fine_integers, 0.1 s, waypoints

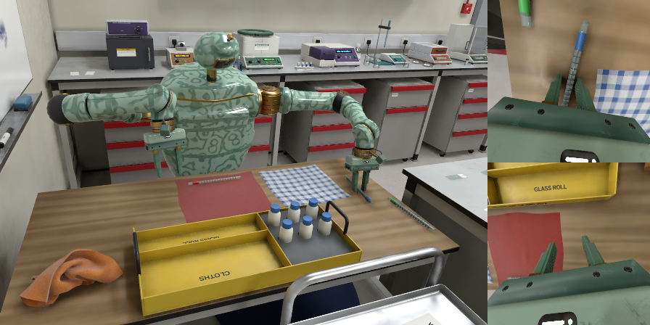R 483 -210 958, 26 5 -97, 17 -99 -1, 49. L 499 471 814, 17 -2 -99, -11 -99 0, 27. Base. Camera 1433 -330 1462, -84 31 -44, 32 95 5
48286,-21029,95776,-30752,-2582,-4056,4900,49945,47150,81357,31130,-1746,2609,2708,0,0,0

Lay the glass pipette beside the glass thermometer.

48322,-21003,95871,-30747,-2627,-4254,4900,49899,47127,81395,31159,-1647,2662,2709,-39,-37,0
